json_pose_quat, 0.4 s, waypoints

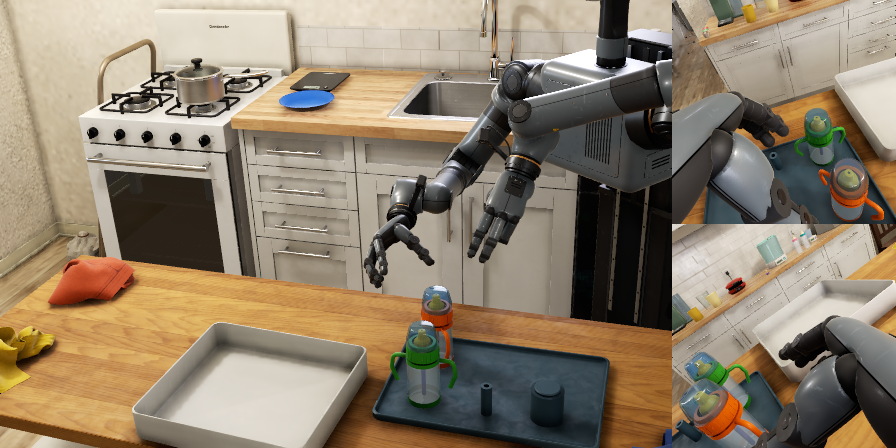R 589 -40 153, 17 90 -41, 98 -18 0, 92, tips 17 -9 123, 28 98 126, 6 102 124, -18 102 121. L 547 150 273, 25 -28 -93, -74 -67 1, 84, tips 17 4 124, 28 -97 125, 6 -97 125, -13 -40 66. Base. Camera 1520 1248 1021, -47 -77 -43, -84 54 -7
{"right": {"position": [0.589, -0.040, 0.153], "rotation": [0.345, -0.645, -0.539, -0.418], "gripper": 0.092, "thumb": [0.017, -0.009, 0.123], "index": [0.028, 0.098, 0.126], "middle": [0.006, 0.102, 0.124], "ring": [-0.018, 0.102, 0.121]}, "left": {"position": [0.547, 0.150, 0.273], "rotation": [0.080, 0.898, -0.396, 0.174], "gripper": 0.084, "thumb": [0.017, 0.004, 0.124], "index": [0.028, -0.097, 0.125], "middle": [0.006, -0.097, 0.125], "ring": [-0.013, -0.040, 0.066]}, "base": [0.000, 0.000, 0.000]}

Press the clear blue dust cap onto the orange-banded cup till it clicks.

{"done": true}
